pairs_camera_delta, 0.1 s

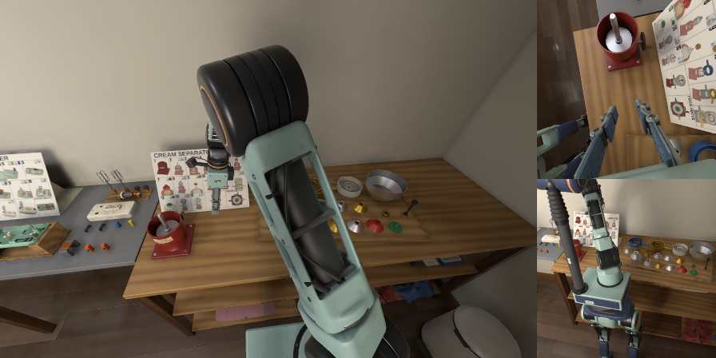R -193 91 708, -21 76 62, -20 -65 73, 40. Base. Camera 761, 0 -74 -67

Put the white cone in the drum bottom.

position x=+55 y=+3 z=+10 rotation rx=-0.5 ry=+1.0 rz=+4.9 | base forward=+0 left=+0 turn_left=+0.0
